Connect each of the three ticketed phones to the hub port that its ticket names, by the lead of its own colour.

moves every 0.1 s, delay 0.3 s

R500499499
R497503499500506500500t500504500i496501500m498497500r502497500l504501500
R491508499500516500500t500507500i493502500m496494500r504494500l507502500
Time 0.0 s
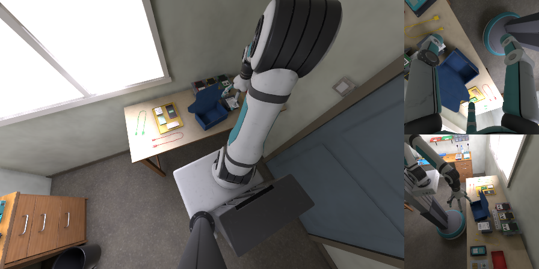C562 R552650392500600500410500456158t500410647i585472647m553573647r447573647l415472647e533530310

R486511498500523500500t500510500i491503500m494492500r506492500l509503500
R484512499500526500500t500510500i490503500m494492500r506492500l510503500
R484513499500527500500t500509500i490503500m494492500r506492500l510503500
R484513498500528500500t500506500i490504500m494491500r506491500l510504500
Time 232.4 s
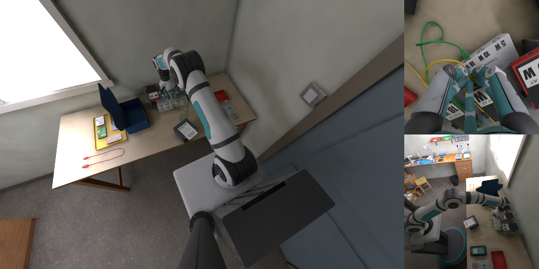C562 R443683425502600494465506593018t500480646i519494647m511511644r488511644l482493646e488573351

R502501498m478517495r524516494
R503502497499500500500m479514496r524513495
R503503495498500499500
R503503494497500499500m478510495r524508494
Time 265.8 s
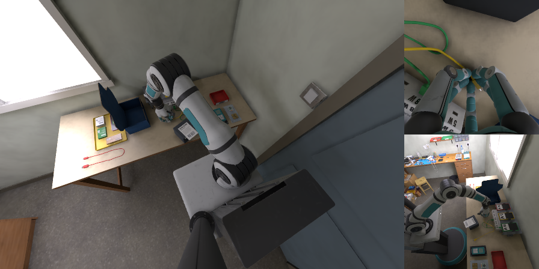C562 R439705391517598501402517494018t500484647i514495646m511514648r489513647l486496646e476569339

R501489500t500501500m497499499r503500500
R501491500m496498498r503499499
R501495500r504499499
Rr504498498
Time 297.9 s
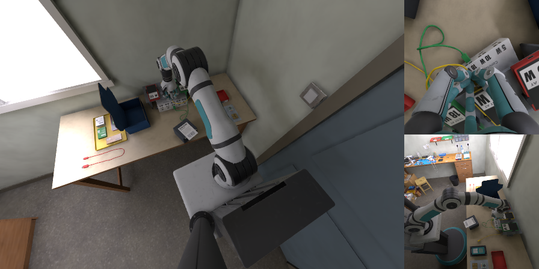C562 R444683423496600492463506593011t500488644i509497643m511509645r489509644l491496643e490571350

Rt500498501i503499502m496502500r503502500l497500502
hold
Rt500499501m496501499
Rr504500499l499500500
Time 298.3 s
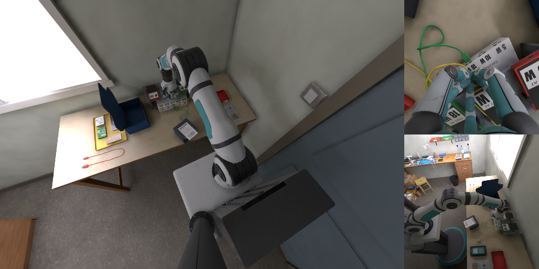C562 R444683423496600492463506593012t500488644i509496643m511509645r489509645l491496643e490571350

Rt500504498i497502498m494496496r506496497l503501498
Rt500506497i493503496m492493495r509493495l507503496
Rm492493494
R501499499t500499500i501500500m495500498r504500499l499500500
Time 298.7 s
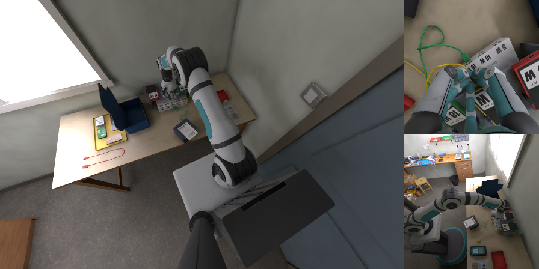C562 R444683423496600492463506593013t500487645i512496644m511510645r489510645l489496644e490571350

Rt500498501i503499501m496501499r503501499l497499501
Rr503501499
hold
Rt500503499i497501499m494497498r505497498l503501499
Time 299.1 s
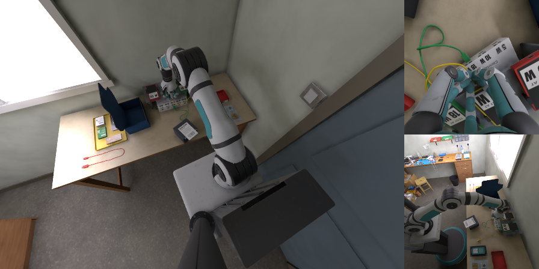C562 R444683423496600492463506593013t500487645i511496644m512511645r489510645l489496644e490571350

Rt500506497i493502496m491493495r508493495l507503496
Rm491493494l507503496
Rt500501499i499501499m494498497r506498497l502501499
Rt500498501i503499502m496501499r504501499l498499501
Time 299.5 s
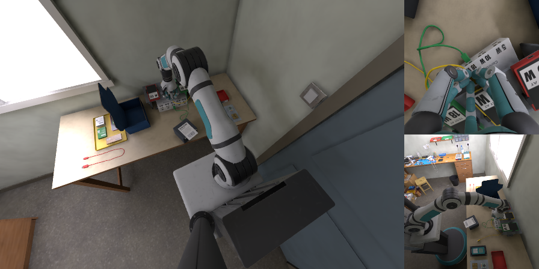C562 R444683423496600492463506593012t500488645i511496643m511510646r489510645l489496644e490571350

hold
hold
hold
Rt500503498i496502497m494496496r506496496l504502498
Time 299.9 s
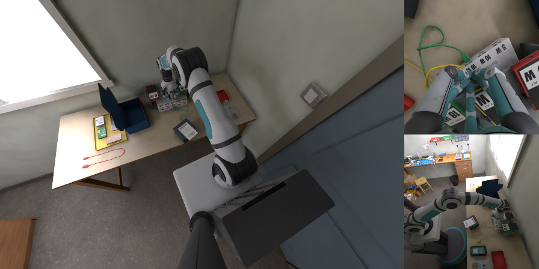C562 R444683423496600492463506593014t500487645i512496644m511511646r489511645l489496644e490571350

Rt500506497i492503495m492493494r508493494l507503496
hold
Rt500501500i499501500m494498498r505498498l501500500
Rt500498501i503499502m496501500r503501500l497499502
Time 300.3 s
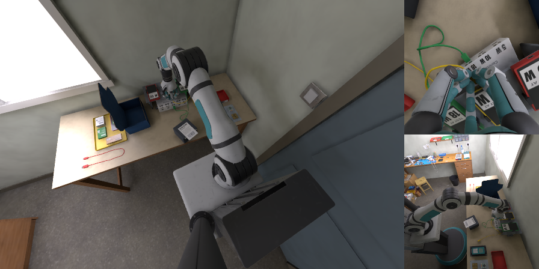C562 R444683423496600492463506593012t500488644i510496643m511510645r489510645l490497643e490571350

R501497499
R502496499m496500499
R502494499t500501499i499500499m495498497r505498498l501501499
R502492499500499499500t500503498i497501498m494496496r506496497l504501498
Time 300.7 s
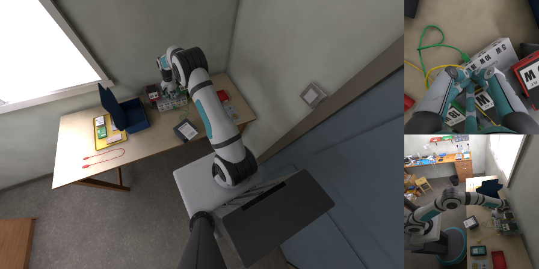C562 R444683423496600492463506593014t500487645i511496644m511511646r489511645l488496645e490571350

R502490500499497498500m494497497l503501498
R502490502499496498500t500502499i498501499
R500492505499496498500t500499501i501500501m496501499r504500499l499500501
R499494508498495497500
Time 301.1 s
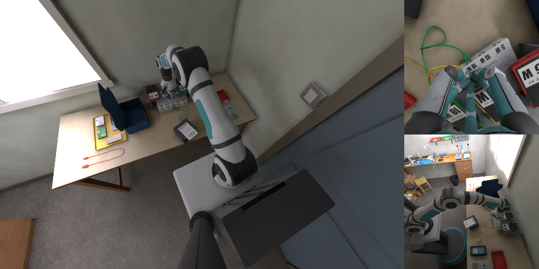C562 R445680423498600492462507592013t500488644i511496644m511510645r489511646l489497644e490570349

R498497511498495496500m496500499
R498499512498495497500t500501499i499501499m495498498r505498497l501500499
R498500511499496498500t500502498i498501498m495497497r505497497l502501498
R499501510500497498500t500502499i498501499
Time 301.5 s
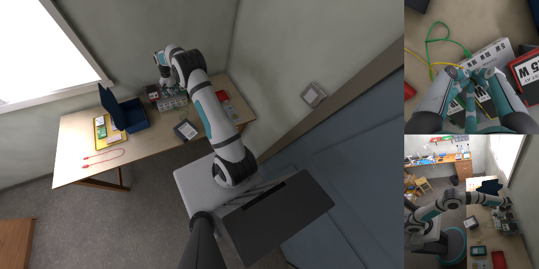C562 R444678426503599489456511589014t500486645i512496644m511511646r489511646l488496645e489575351

R499502507500498498500
R500503504t500499501i501500501m496500499r504500499l499500501
R501504502
R501505500
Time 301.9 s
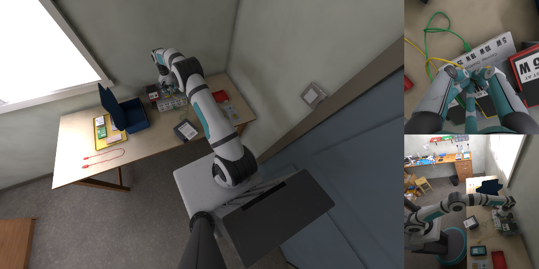C562 R443679431507599488452514587013t500487645i511496644m511510645r489511645l489497644e487583354

Rt500502499i499501499m495500499r504499498l501501499
R502506499i498501499m494500499r505498498l502501499
hold
Rt500500499i501501500m496502500r503501500l499501500
